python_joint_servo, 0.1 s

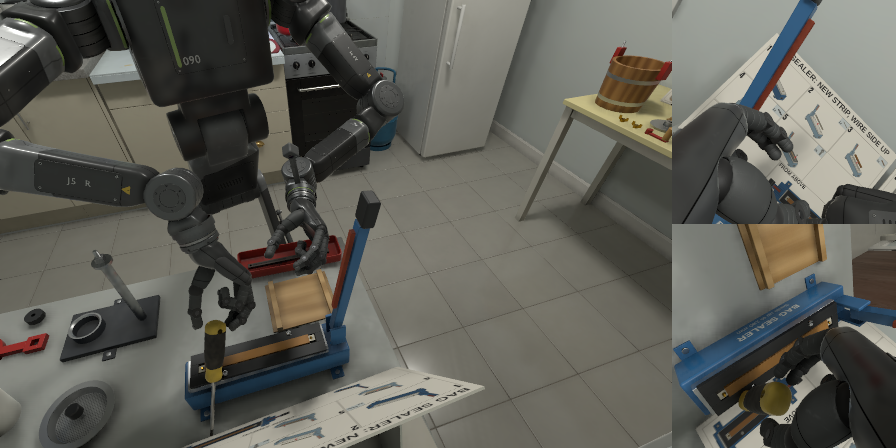R joints 77 40 -102 100 50 -58 -28, 507 -194 161, 49 -53 -69, 11 82 -56, 41, tips 15 20 124, 24 75 125, 7 77 125, -10 40 65, -21 39 59. L joints 43 27 -87 100 137 50 1, 492 -50 217, 46 -87 -17, -88 -47 0, 48, tips 15 -15 124, 23 -78 125, 6 -79 125, -10 -40 66, -21 -39 60. Torso joints 399. Base. Camera 877 -176 659, -63 38 -68, 52 85 -1
right.servo_j([1.352, 0.702, -1.779, 1.750, 0.880, -1.021, -0.493])
right.gripper.move(0.041)
right.move_thumb(0.015, 0.020, 0.124)
right.move_index(0.024, 0.075, 0.125)
right.move_middle(0.007, 0.077, 0.125)
right.move_ring(-0.010, 0.040, 0.065)
right.move_little(-0.021, 0.039, 0.059)
left.servo_j([0.759, 0.475, -1.511, 1.738, 2.394, 0.873, 0.019])
left.gripper.move(0.048)
left.move_thumb(0.015, -0.015, 0.124)
left.move_index(0.023, -0.078, 0.125)
left.move_middle(0.006, -0.079, 0.125)
left.move_ring(-0.010, -0.040, 0.066)
left.move_little(-0.021, -0.039, 0.060)
torso.move(0.399)
base.move(0.000, 0.000, 0.000)

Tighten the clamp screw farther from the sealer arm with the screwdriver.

right.servo_j([1.328, 0.689, -1.785, 1.682, 0.887, -0.980, -0.532])
right.gripper.move(0.044)
right.move_thumb(0.015, 0.017, 0.125)
right.move_index(0.024, 0.076, 0.126)
right.move_middle(0.007, 0.077, 0.126)
right.move_ring(-0.010, 0.040, 0.066)
right.move_little(-0.021, 0.039, 0.060)
left.move_ring(-0.011, -0.041, 0.066)
left.move_little(-0.022, -0.039, 0.060)
